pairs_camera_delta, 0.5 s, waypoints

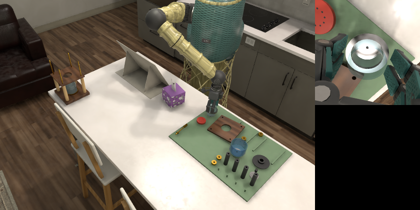R 347 12 1736, -1 74 68, 45 -60 66, 73. Base. Camera 1250, 1 -74 -67

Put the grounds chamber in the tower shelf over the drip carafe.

position x=+1 y=+0 z=+0 rotation rx=-0.1 ry=+0.9 rz=+0.2 grip=-29 | base forward=+0 left=+0 turn_left=+0.0
